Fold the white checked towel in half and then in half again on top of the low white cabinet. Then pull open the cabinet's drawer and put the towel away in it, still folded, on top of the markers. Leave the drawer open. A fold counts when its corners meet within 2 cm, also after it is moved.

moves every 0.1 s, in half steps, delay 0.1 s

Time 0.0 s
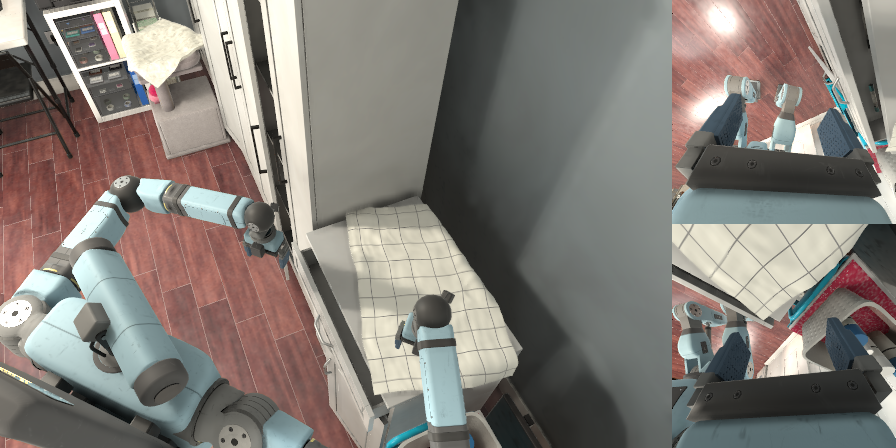C552 R540777369500600500592500461094e542764275 L442795446500600500592500461094e347760476

hold
R500494500 L500494500
R500480500e500482500 L500482500e500482500
R500464500e500462500 L500464500e500464500
R500454500e500454500 L500452500e500454500
R498450499e502456501 L500450500e500454500
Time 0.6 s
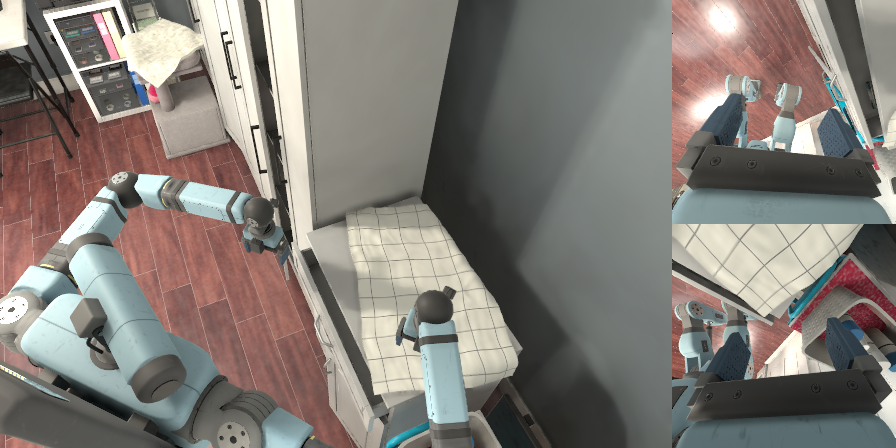C552 R540770369500600500592500461094e542757275 L442787446500600500592500461094e347754476

R500456500e502460501 L500458500e500460500
R500468500e500468500 L500468500e500468500
R500472500e500470500 L500472500e500470500
R500482500e498474496 L500482500e498476499
hold
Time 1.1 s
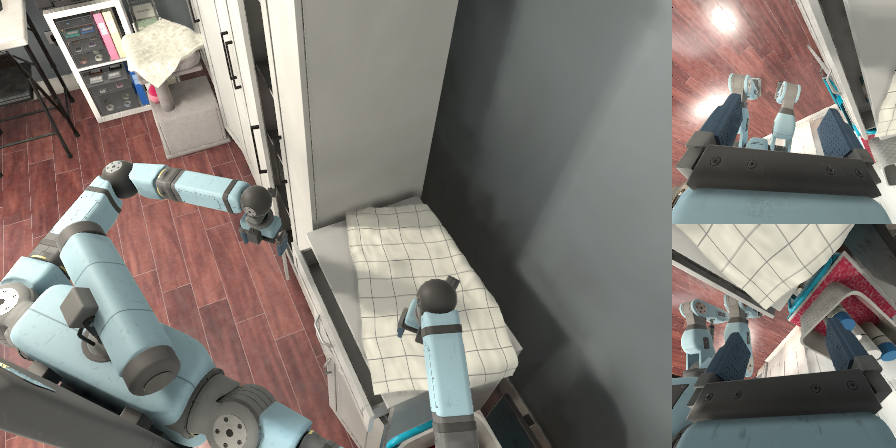C552 R540761369500600500592500461094e542748275 L442778446500600500592500461094e347744476

hold
hold
hold
R502500501500500500497 L501498498500502500497
R506506502500504500500 L508502494504510498500
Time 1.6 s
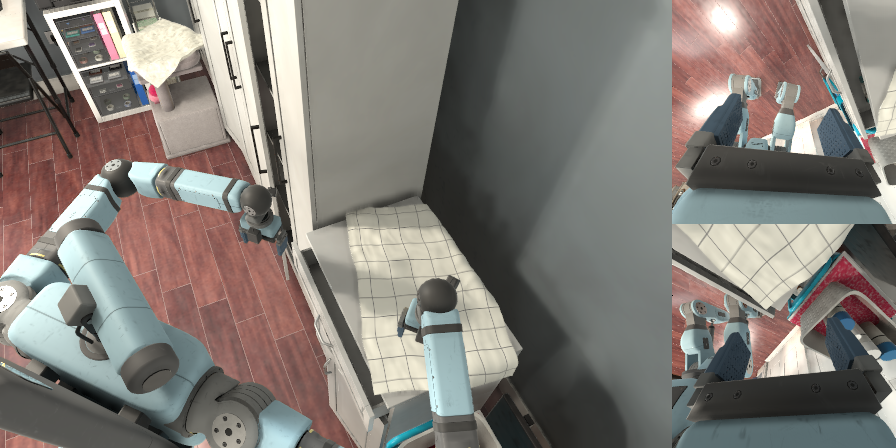C552 R540761369500600500592500461094e542748275 L442779446500600500592500460094e347744476

R513514506502508501488 L518510489508520497488
R523524510503512503500 L533516481515534495500
R531532513503518503490 L546520474521548491490
R535538515506522502500 L553524469523558491500
R537542516506522502490e498502496 L556526466523562491490e544490483
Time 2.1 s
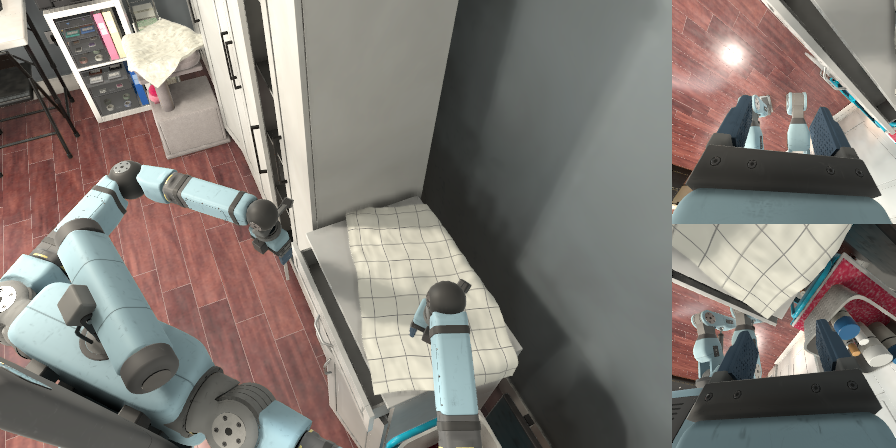C552 R545767372498600502587502450072e542748275 L450783441507599512575503434072e353744474

R538542517505522504500e500502503 L559524466525562490500e543488481
R538540517505522504490e502502504 L557522468525560490490e540494482
R538540517506522502500e500504506 L557524465525560490500e538498483
R538540517506522502490e502504507 L558524463525562490490e536498483
R538540517506522502500 L557524462525562490500e533498483
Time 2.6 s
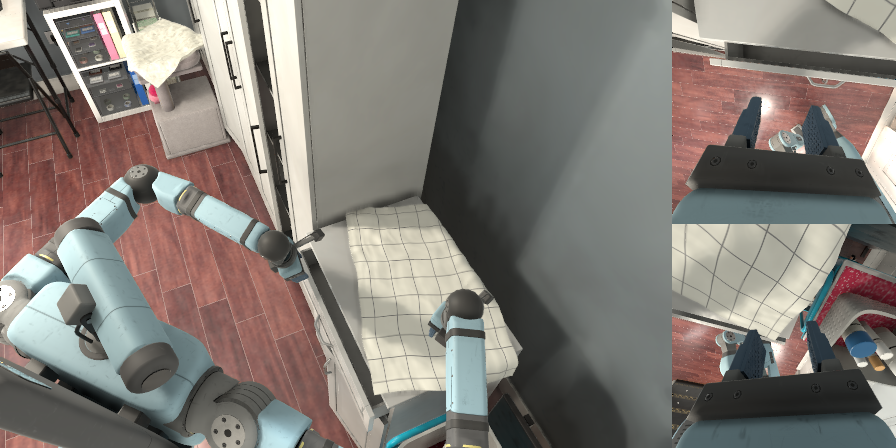C552 R557780377496600508572509432042e542749276 L468790431529592526521520404042e367742468

R538542517505522504490 L557524465523560488490e530500484
R538540517505522504500 L558524463523560488500
R538540517506522502491 L557524462525562490491
R538540517506522502500 L555524461525562490500
R538540517505522504490 L557524459525562490490
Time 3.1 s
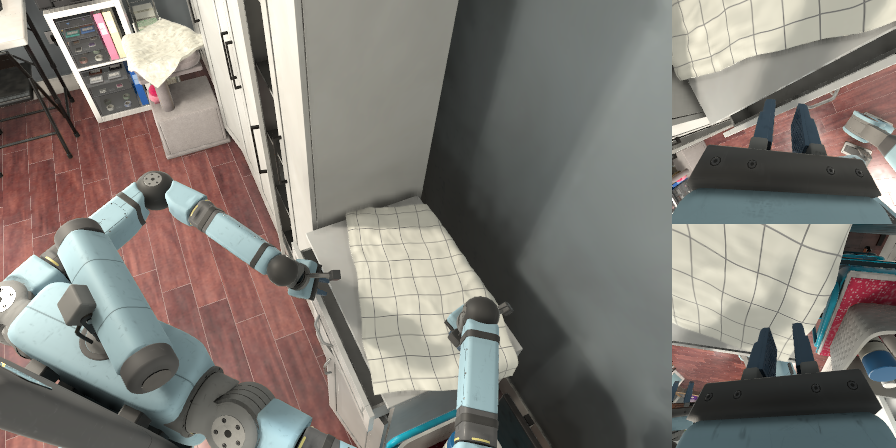C552 R568791382495599514556514418023e544746279 L484797420553582522469543415023e376743463

R538540517505522504500 L557524462525560490500
R538540517506522502494e505490510 L557522459523560488494e531496477
R538540517506524502500e509478523 L555524461522562490500
R537542516505522504495e510472528 L554526462523560491495
R532542515505520504500e508476528 L550530467523558491500
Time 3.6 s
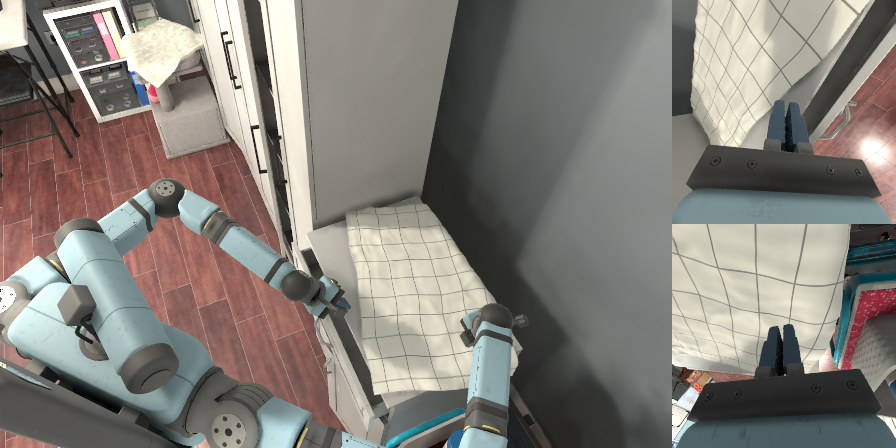C552 R578803387494598519537520409000e546740285 L499804409568573504435563458000e385742456

R529544512504520501500e508480528 L549534471522554490500
R525544511504520501500e508476528 L547536477519552490500e529516475
R522544508504518501500 L542540479519550493500e525544474
R521540510503518503500e506482529 L540540484519546493500e518560476
R518540507503516503500e507474535 L537536485518544492500e512570476
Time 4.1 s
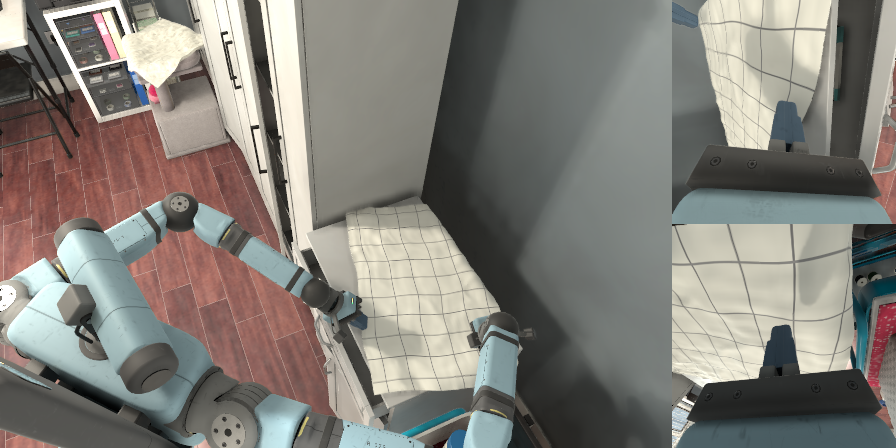C552 R585815390496597524519524405000e548735293 L512814402571569483431572505000e392750448

R513530506503512503500e505478528 L526528488514534493500e506568481
R510516504503508500500 L516518490508522497500
R504508501 L508508497504510498500
hold
L500502500
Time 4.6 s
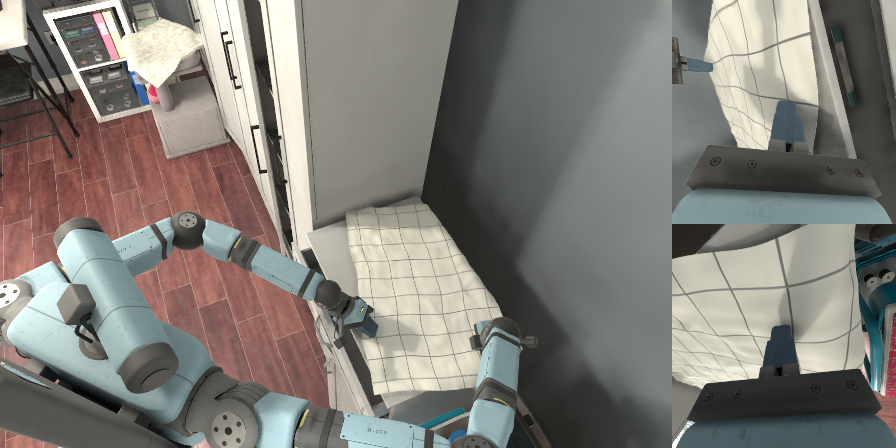C552 R587820390497597526512526404000e549732297 L516819400569568475436573523000e394760444

hold
hold
R500504500 L500502500
R500508500 L500506500
R500510500 L500510500
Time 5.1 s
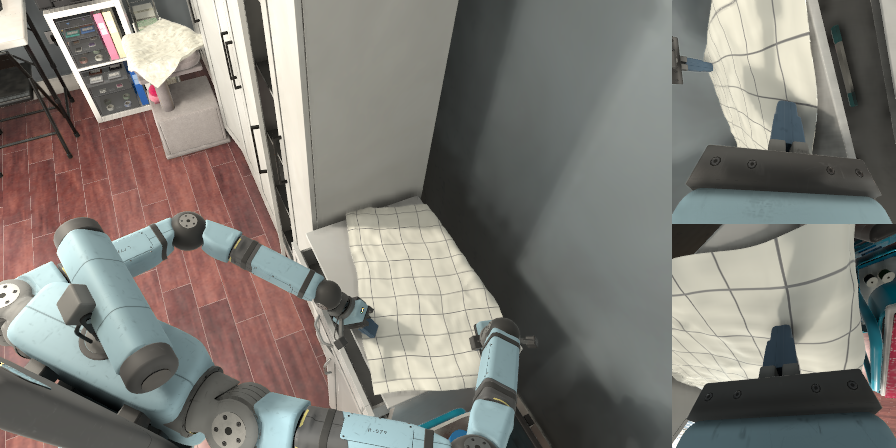C552 R587821390497597526513526404000e549732298 L516819400569568475436573523000e394761444

R500508500e501492508 L500510500
R500508500e501488511 L500508500
R499508502e501488511 L500508500
R500510500 L500510500
R500502500 L500500500
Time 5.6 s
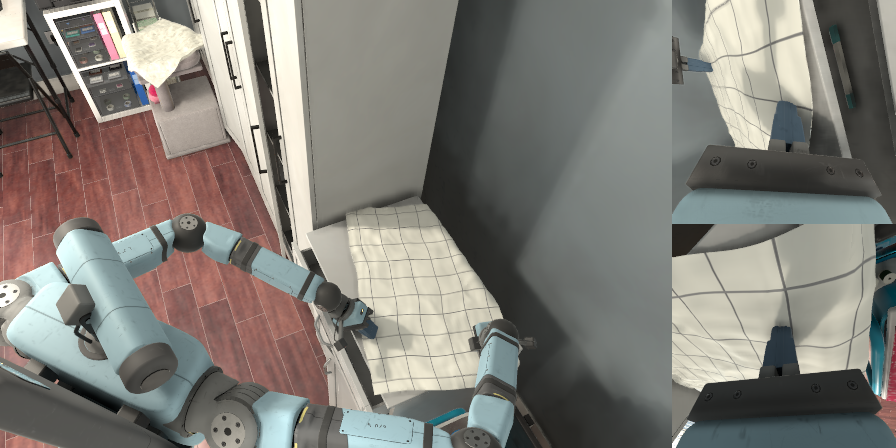C552 R587822390498597526513526404000e549729300 L516821400569568475436574522000e394762444

hold
L502502501
hold
hold
hold
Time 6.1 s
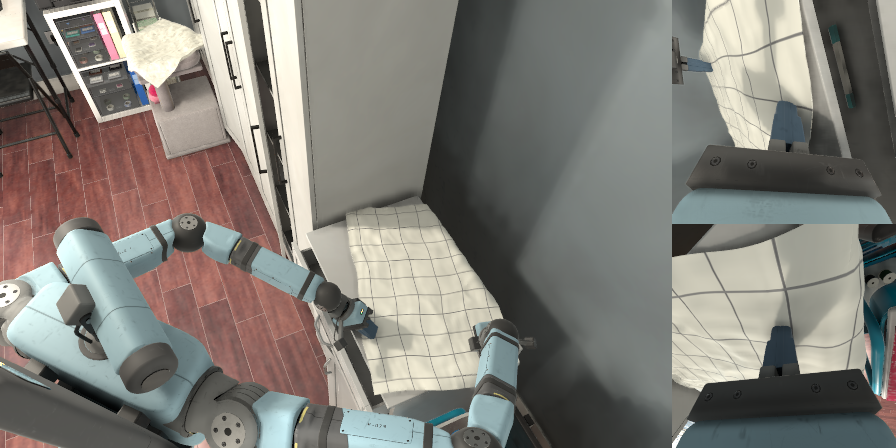C552 R587822390497597526513526404000e549730300 L516821400569568475436573523000e394762444

R500504500 L500504500
R500506500 L500506503
R495506506 L495506515
R488506514 L489506528
R482506521 L484506539
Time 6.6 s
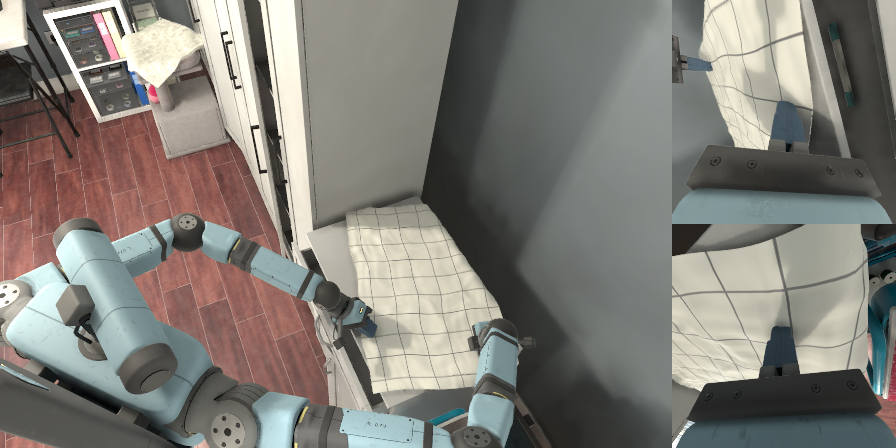C552 R586822392497597526513526404000e550729301 L515821403569568476436574523000e392762446

R479506524 L483506547
R479506524 L484506549
R479506524 L483506547
R480506523 L485506542
R484506518 L488506535
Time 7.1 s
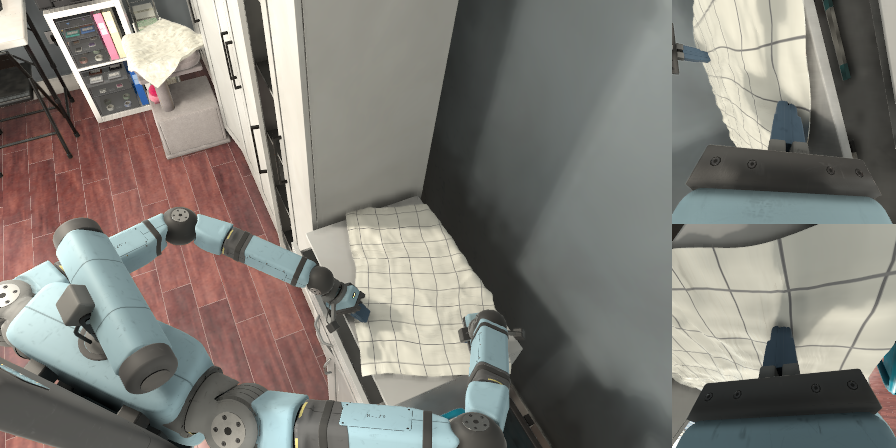C552 R580822398497597525513526404000e550726306 L510821415569568475436574523000e385764452

R491506511 L493506520
hold
L500506503
hold
hold
hold
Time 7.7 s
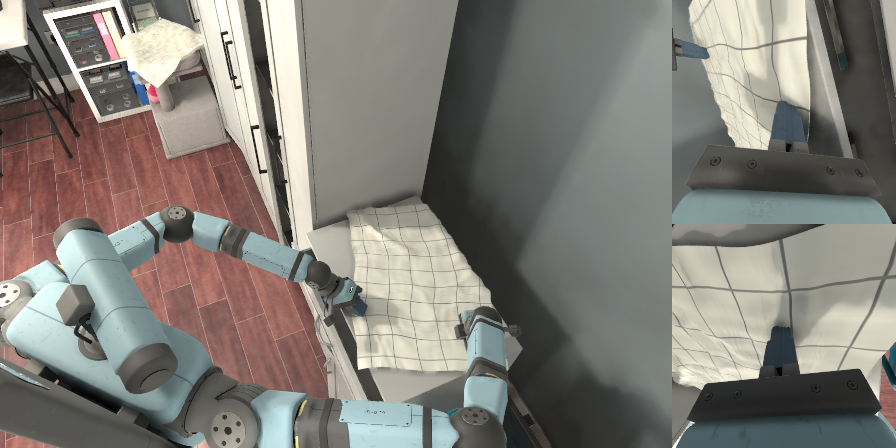C552 R579822399497597526513526404000e550725308 L509821417569568475436574523000e384764453

hold
hold
hold
R500498500 L499498502e500488503
R504490498502500501510 L497490497500500500510
R512478489509502502509 L492480482500496497508
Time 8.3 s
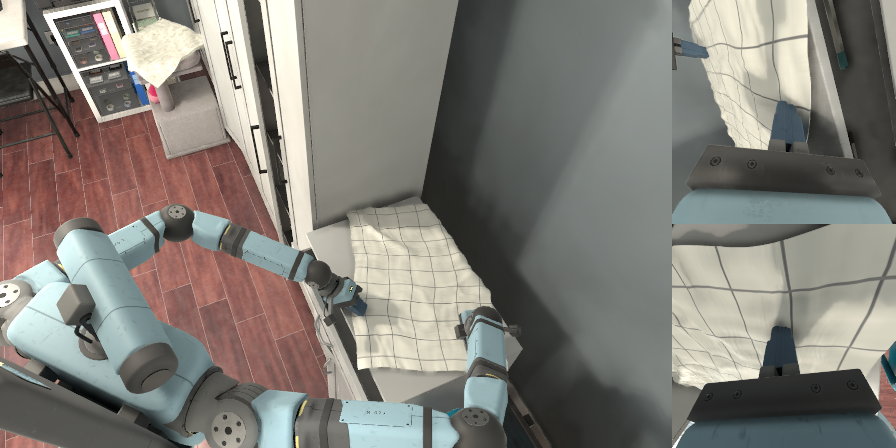C552 R580821399497597526512526404000e550726306 L509820417569568475436574522000e384762454

R520472477517504502525 L483474464499492492521
R529476467524504503500 L475478449499490486500
R537482463530506502500 L470486440497486485500
R545486460536508502526 L468490430494484482528
R551484454543508503500 L463488423496480478500
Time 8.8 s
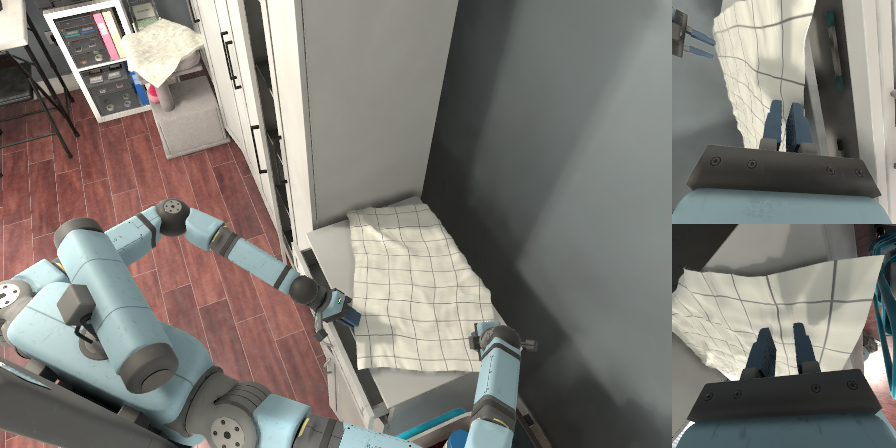C552 R588815390497587549507549413045e546742284 L502815403580558482444581514029e379767456

R553482448544508504517e457610421 L460488418495478475524
R553486445543510503500e456600438 L462490419497478473500
R546496456538508502508 L468500430496480478507
R536514468528506501500 L478516443496486483500
R524530481516504500500 L490532457498492490500
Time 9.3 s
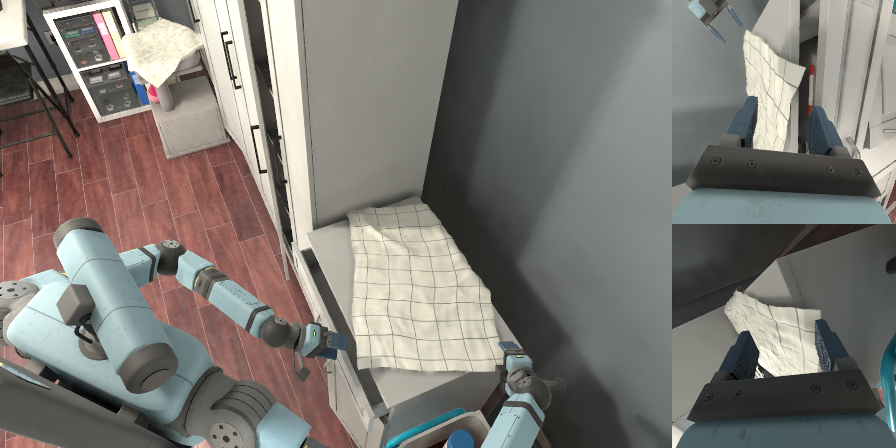C552 R601813377500564577500577436070e535768269 L493814383592540496460592502060e370801444

R512544492507502501500 L501544469
R507542498 L504542480
R504532501e503506508 L503532487
R503518500 L501518493
R500506500 L501508498
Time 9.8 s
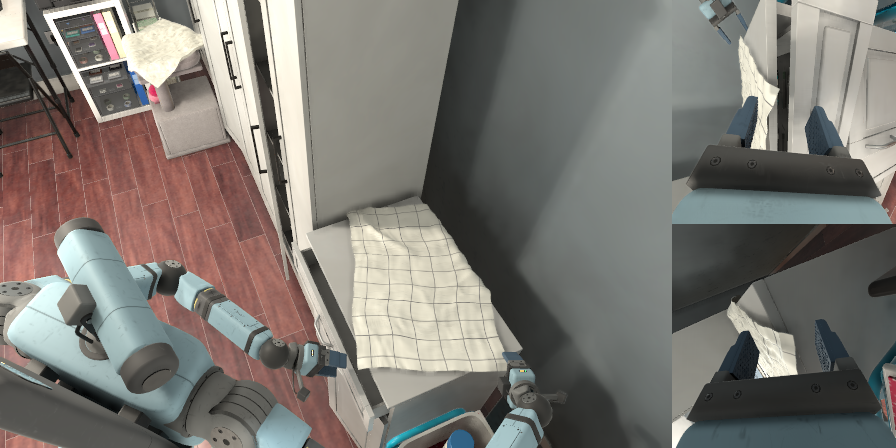C552 R603823376500561579499579439070e534773270 L493823377592538497462592501060e369809437

hold
hold
hold
R497500503 L506500500
R498502506 L514500502
R496502510 L523498504501498498500
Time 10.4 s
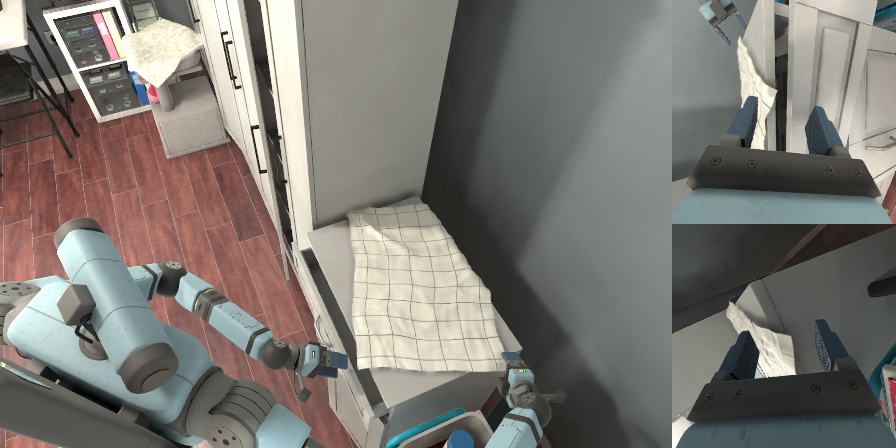C552 R603823377500561579499579439070e534773271 L495823377592538497462592501060e370808437

R495502512 L527500505
R492504512 L529500504
R492502512498500499500 L529498504
R492504512 L531498503500498500500
R495504512 L531498503
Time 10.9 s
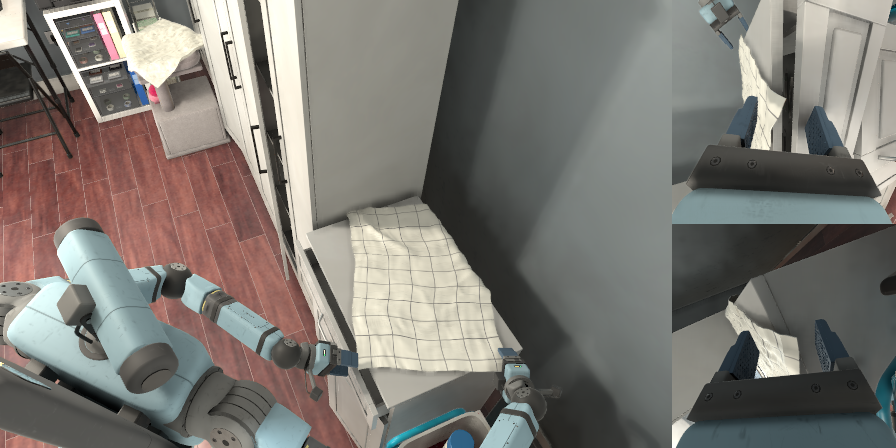C552 R601823380500562579500579438070e535772272 L502823379593538499462593501060e376806434

R495504512 L531500503
R494502510500500500492 L531500503501500498493
R495498506 L523496501
R497492500500500500478 L510492501498498499489
R498486496 L502488501
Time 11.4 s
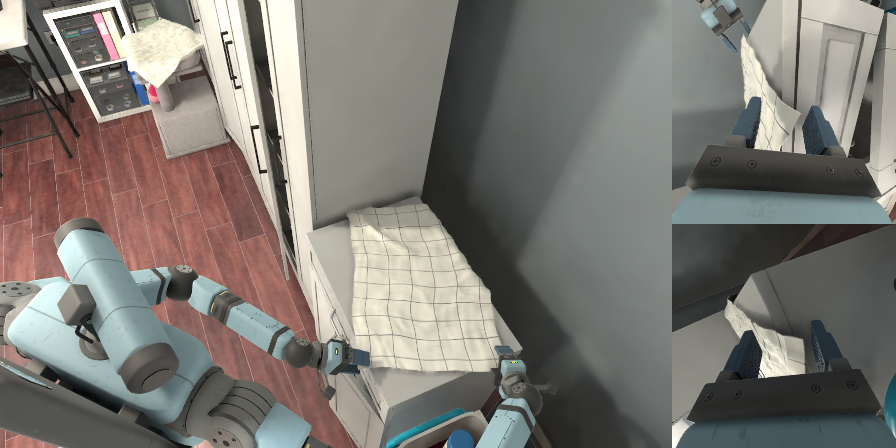C552 R600823382500562579500579438048e536771272 L509822379593537500463593501042e380805431

R498484493500500500483 L497488500500500500485
R499488492 L497490500
R499496489500500500480 L496496502500500500483
R499502489 L496502502
R498506490500500500489 L497508503500500500491
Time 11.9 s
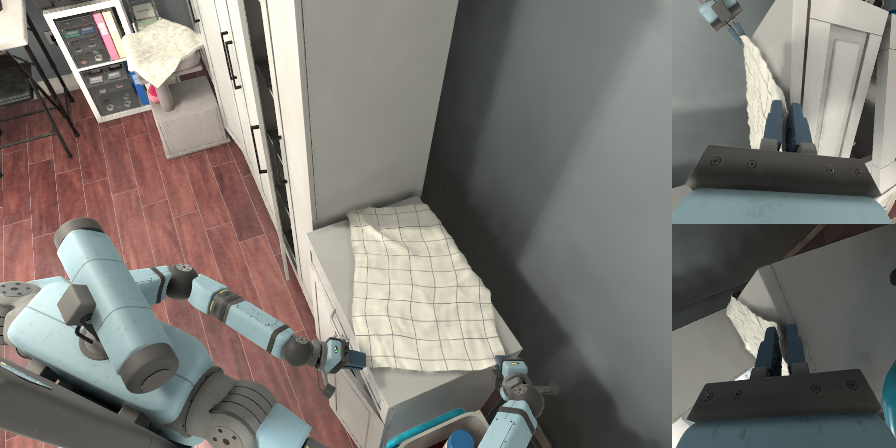C552 R600821380501562579500579438011e535771270 L508821380593537500463593500009e380804432

R498508493 L499508502
R500506494 L499506502
hold
L500502500
hold
hold
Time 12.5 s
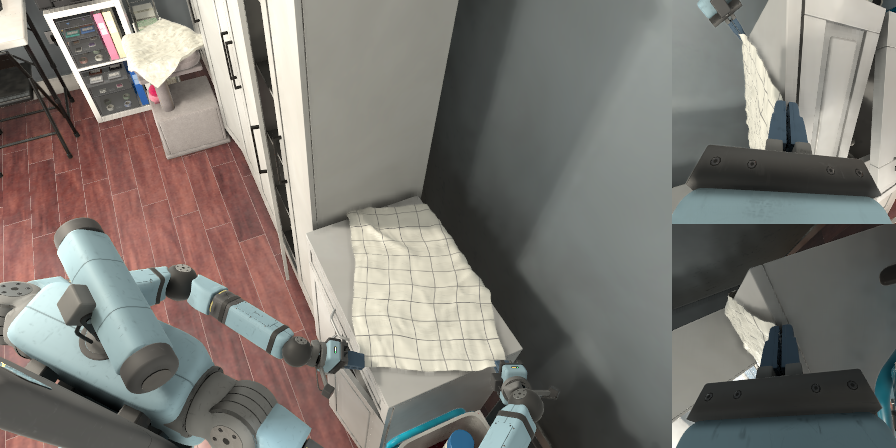C552 R599822379501562579500579438002e534772269 L508822380593537500463593500002e379805432

hold
R498488509500496500500e506488505 L497488503496498499500
R494476519500490500500e514484515 L495476506491496498500
R487458534500482500500e519476521 L491458511487494497500
R483444544500478500500e525470529 L488444516481494497500
R483436547500476500500e528464535 L488438516480492496500
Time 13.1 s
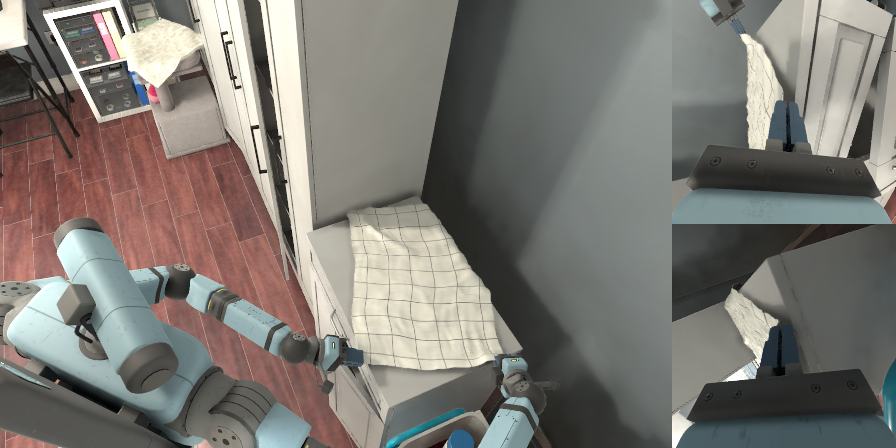C552 R598817383495562578504579438002e536769272 L507817381593536500464593494002e378805433

R483440547500476500500e530458539 L487440515480492496500
R485442545500476500500e528452541 L487440515480492496500
R486442544503480500500e521476537 L489440519481492494500
R485440542503484500500e509520532 L489440522481492494500
R483440544503486500500e504556541 L489440522481492494500
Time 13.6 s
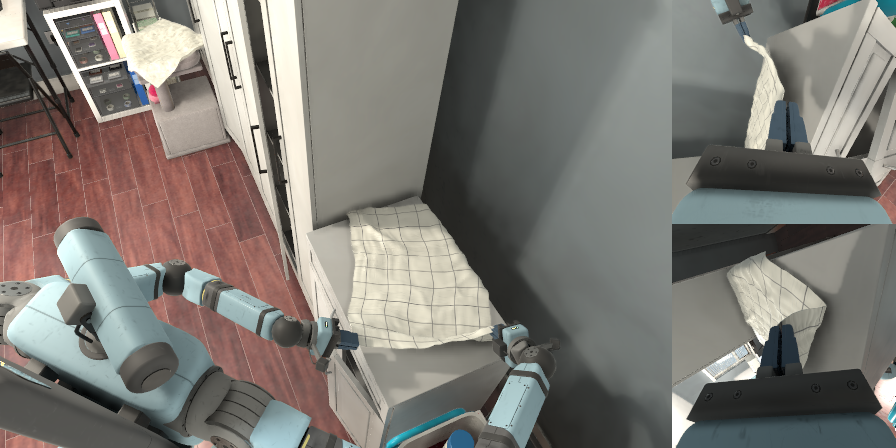C552 R593798397477561576518579441002e544761283 L503798387595532501470591472002e375805436

R481430555504488501500e503552548 L485428529480490493500
R478416565507494501500e509530553 L483416541477490493500
R477408570508500499500 L479410548477490490500
R475406568508504499500 L480408551478488489500
R475408568508506499500 L481408550477488490500
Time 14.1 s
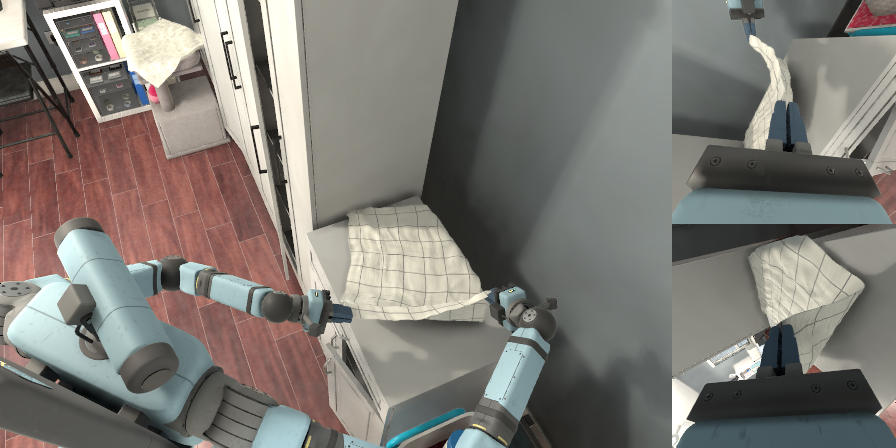C552 R587777413472558577521582447002e546769297 L498776397597525503479585451002e372803440

R477408570510506501500 L482410551477488490500
R477408570510506501500 L481410552478488489500
R478408568510506501500 L481410552478490489500
R476408567510506501500 L480410551477490490500
R476410567510506501500 L480410551477488490500
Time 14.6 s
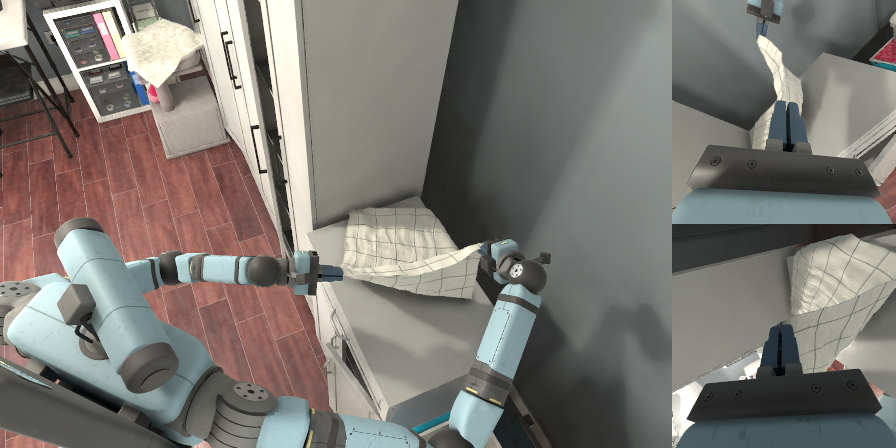C552 R581754430476552582518586452002e548770312 L493754410598518508492575434002e373801442

R476410567508504499500 L480410551478488489500
R475408568508504499500 L481410552478488489500e510462522
R477408570510506501500 L481410552477488490500e504444538
R475408568510506501500 L481410552477490490500e508446531
R476410567510506501500 L480410551478490489500e501440535
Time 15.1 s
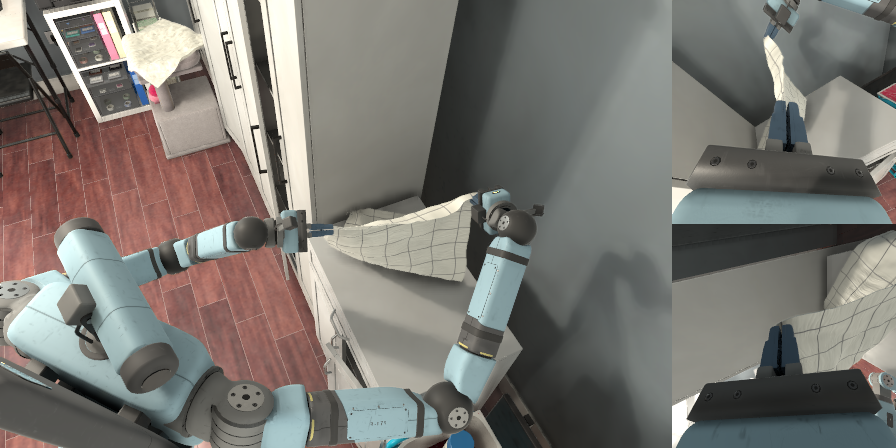C552 R574726451480544587515590458002e548763340 L487726426598511516507557418002e376788449

R476410567510506501500 L480410551478488489500e504438532
R475408568508506499500 L478410553478488492500e509448521
R476408567508506499500 L478410553478490492500e502438528
R476408567511506499500 L478408553478488489500e499432528
R476410567510508501500 L478410553478488489500
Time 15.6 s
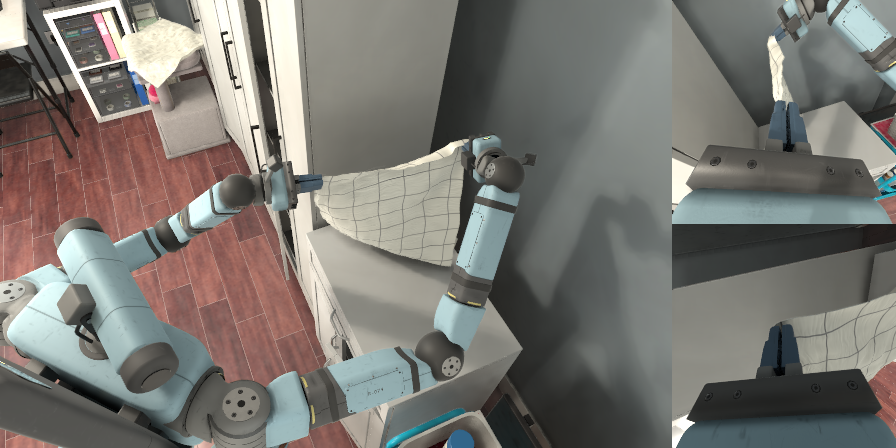C552 R568703468484538591513592464002e544752358 L482704439597508523519539410002e376775455

R476408567510508501500 L480412551477488490500e505440515
R476408567510506501500 L480412551477488490500e495424524
R476410567510506501500 L478410553478490489500e498428517
R478410565508506499500 L478412550478490489500
R484426549507506498500 L485426535479492490500
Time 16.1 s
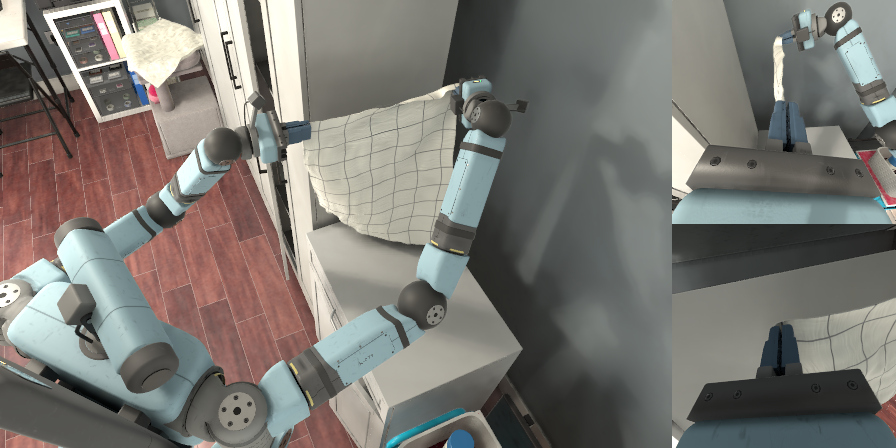C552 R561675489489529595511595472002e531727381 L476676455594504533532514406002e377753461

R492446528506506500500 L495446515482494493500e503454503
R511478494503504500500 L509478484488500495500e492462509
R521508463498502499500 L520506456493506496500
R534536434494500498500 L531534431496512499500e501508498
R540556418491498498500 L539556415499514502500e503516497
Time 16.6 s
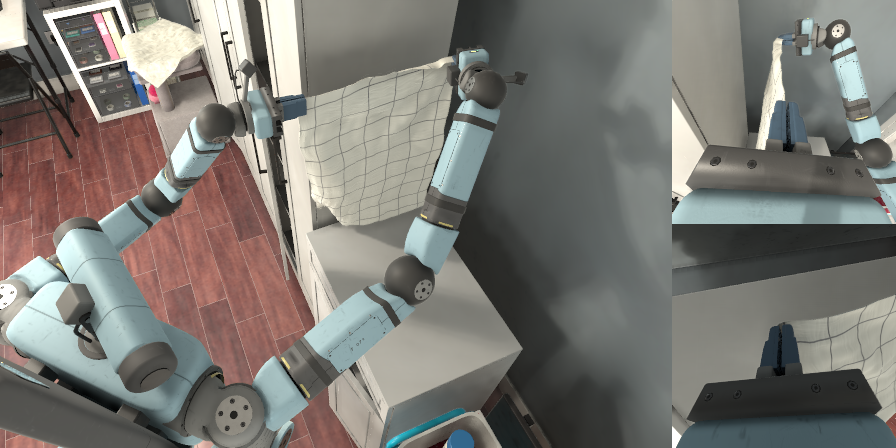C552 R562668489493528596511595473002e532726379 L477669452595503532532500405002e378747461

R538568414491496498500e556564424 L535566414500514503500e513530488
R534576415489496498500 L532572417499514502500e508530491
R533582420487494499500 L530580423499512502500e498520499
R530586426487490499500 L528584429499512504500e504530493
R530590426486490498500 L526588433500510506500
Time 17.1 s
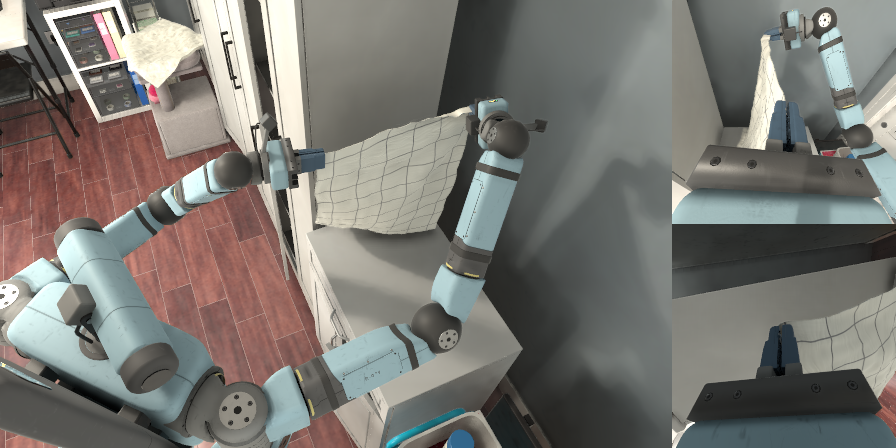C552 R571687466491538592514592464002e545742359 L486689430598505521521500402002e379755459

R530592426484490500500 L529588433500510506500
R530590426486490501500 L528586431499510504500e514546478
R529590427486490501500 L526586433499510504500e500522494
R529590427484490500500 L526588433499510504500e500518494
R529590427484490500500 L526588433499510507500
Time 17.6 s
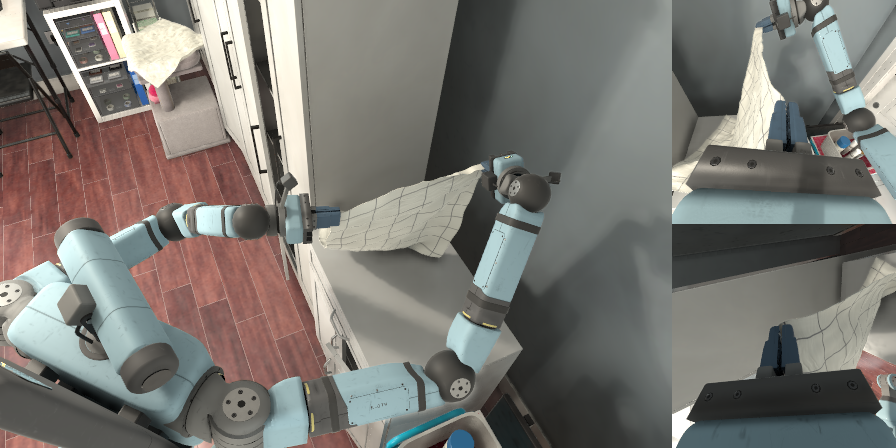C552 R578709448484548586517587455002e549753342 L493710413599509513513501401002e382764455

R530590426486490501500 L528588431499510507500
R530590426486490501500 L526588433499510504500
R529588427484492500500 L526588433499510504500
R528586429484492500500 L525588434499510504500e515538468
R525584434486490498500 L523584440498510506500
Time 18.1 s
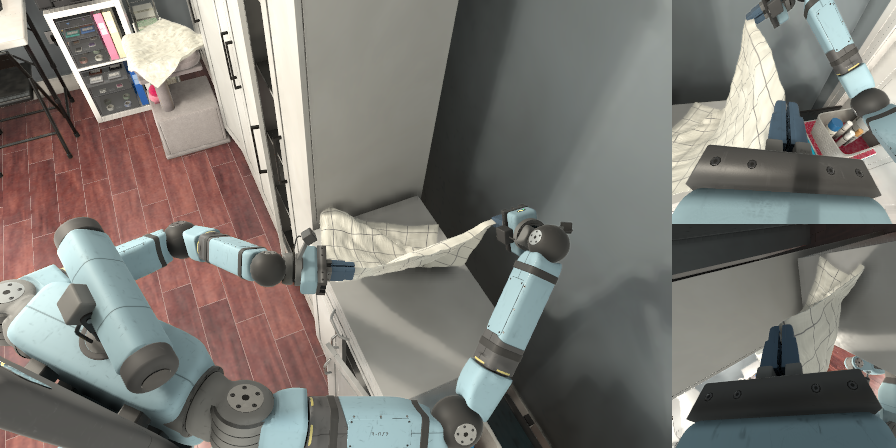C552 R587736426476560576522580444002e550761318 L502737392599514503503500400002e387778445

R520580446486492498500 L521580452495506506500
R511572472483494498500e498498472 L511570475489498504500
R498562499480496496500 L499560502480492501500
R485552532480498493500 L487548534472486502500
R477548554478500492500 L481542555466480502500
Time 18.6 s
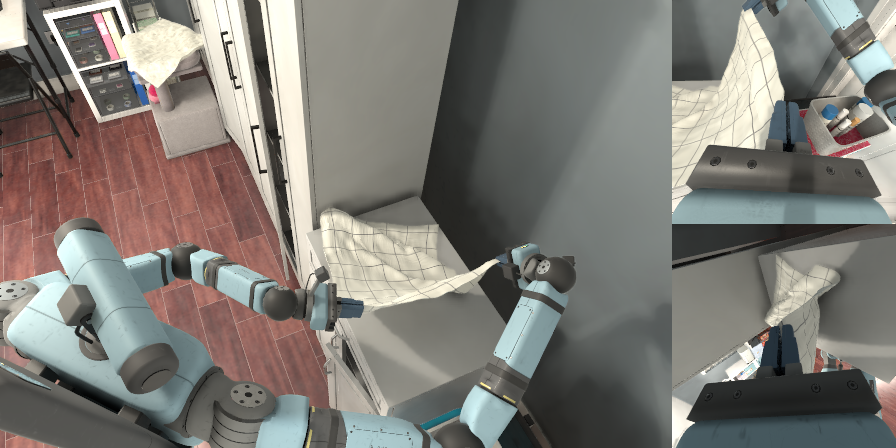C552 R590756418473572564527570434002e550762314 L505757385598518502504489401002e384793437

R475546563479500490500 L479540564465476501500
R473546564479500490500 L476542564463476500500e462562480
R473548561481500491500 L476546564462478498500
R475552560481500491500 L476552564463478497500
R477558557482500493500 L476556561461478496500
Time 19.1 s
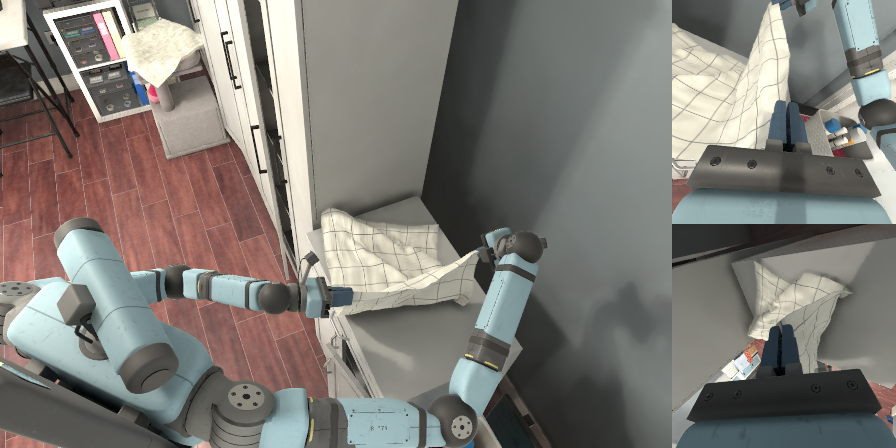C552 R583770435479585549533553422002e549766331 L498769403596521516524455414002e374811430

R477560554485500493500 L475556560461478496500
R477558554485500493500 L475558560461478496500e459554462
R476558556482500493500 L475558560461478496500e461548463
R476558556482500493500 L476560561461478496500e464544459
R476558556485500493500 L475558560461478496500e467540456
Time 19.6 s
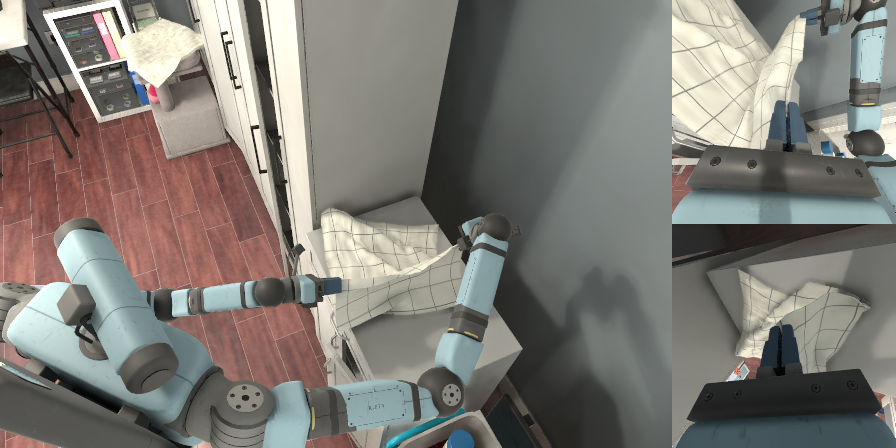C552 R576786451485592535536538415002e544769347 L491785419593525527537427442002e362825419

R477558554485500493500 L475558560463478494500e469536457
R477558554485500493500 L475558560463478494500e470526477
R478552550485500493500 L477554554464482495500e472514499
R482544542487500494500 L482546545469484497500e477510499
R488530529491500495500 L485532532479488497500
